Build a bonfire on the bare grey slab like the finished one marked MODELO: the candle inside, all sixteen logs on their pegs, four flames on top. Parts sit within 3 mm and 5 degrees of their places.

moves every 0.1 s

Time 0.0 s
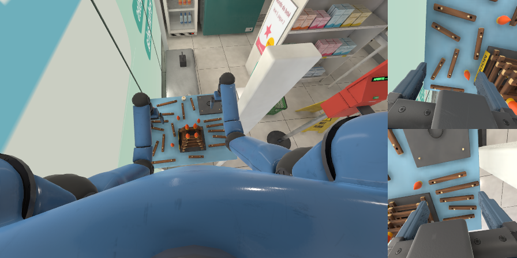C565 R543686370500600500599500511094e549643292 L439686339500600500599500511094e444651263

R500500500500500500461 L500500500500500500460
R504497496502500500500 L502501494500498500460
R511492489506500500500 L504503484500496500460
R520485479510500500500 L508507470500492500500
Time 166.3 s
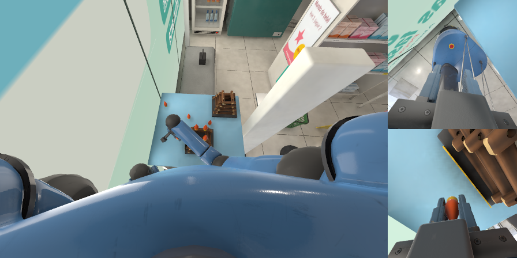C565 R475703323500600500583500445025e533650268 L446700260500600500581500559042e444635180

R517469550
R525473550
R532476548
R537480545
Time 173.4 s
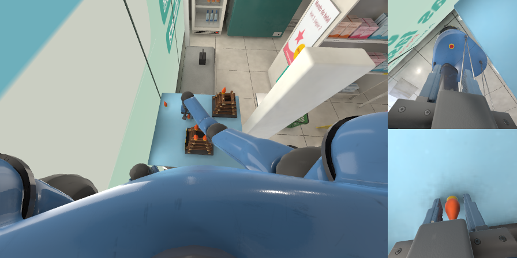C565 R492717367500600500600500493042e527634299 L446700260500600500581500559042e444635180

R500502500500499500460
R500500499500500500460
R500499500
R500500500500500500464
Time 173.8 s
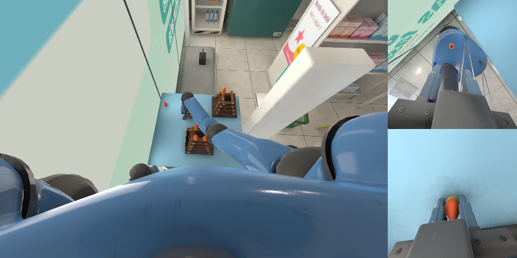C565 R492717367500600500600500494026e527635299 L446700260500600500581500559042e444635180

hold
R501498500
R507491500
R516482501
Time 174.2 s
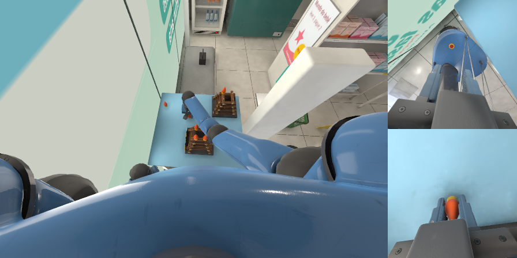C565 R494714367500600500600500494025e528636298 L446700260500600500581500559042e444635180

R529472502
R540464502
R546464503
R550466505
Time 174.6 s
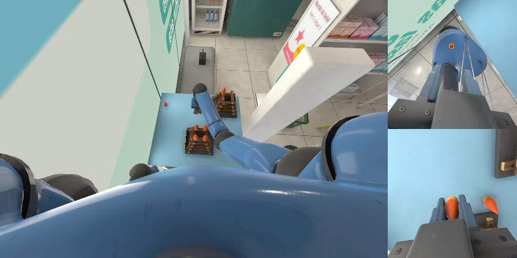C565 R512699368499600501600501494025e537641293 L446700260500600500581500559042e444635180

R551467507
R551467508
R551468510
R552469512
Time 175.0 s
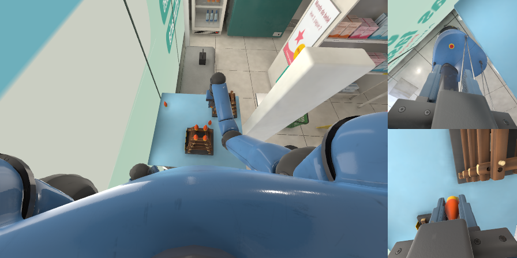C565 R534685372499600500600501494025e545642294 L446700260500600500581500559042e444635180

R553472516
R552476520
R551481527
R547487534
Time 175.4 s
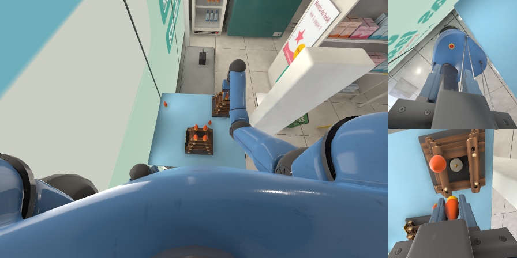C565 R557675382499600500600501494025e554636303 L446700260500600500581500559042e444635180

R539496539
R529504542
R518507534
R509507522
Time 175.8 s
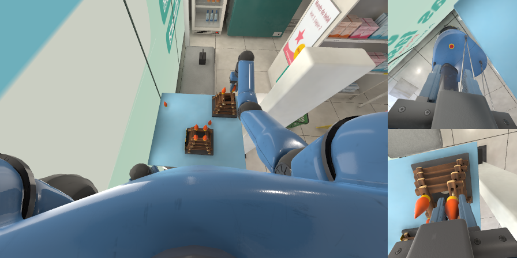C565 R569677398500600499600500494025e560622318 L446700260500600500581500559042e444634180

R503505511
hold
hold
hold
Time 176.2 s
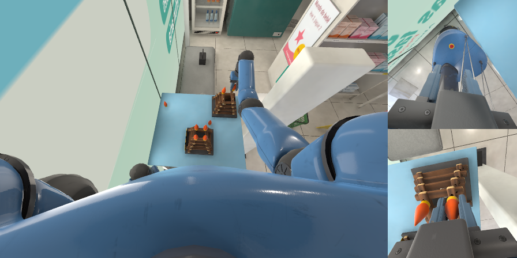C565 R569678400500600500600500494025e561619320 L446700260500600500581500559042e444635180

hold
hold
R499501496
R499502493
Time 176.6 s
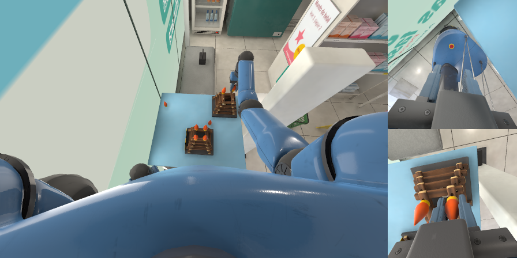C565 R569678398500600500600500494025e561620319 L446700260500600500581500559042e444635180

R499504493
R500506495
R500507498
R500505500
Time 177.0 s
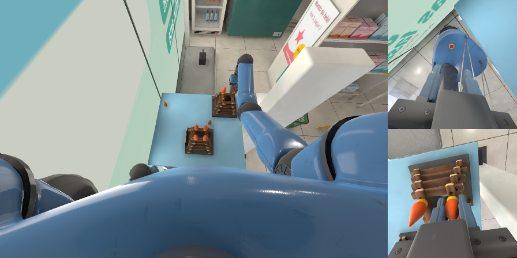C565 R569681397500600500600500494025e560622318 L446700260500600500581500559042e444635180

R500504500
R500505500
R500505500
R500504500
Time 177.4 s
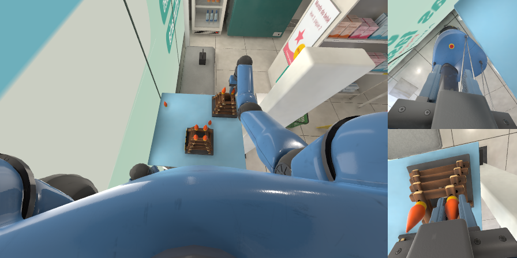C565 R569683397500600500600500494025e560622317 L446700260500600500581500559042e444635180

hold
R500501500
hold
hold
R500501500500500500517
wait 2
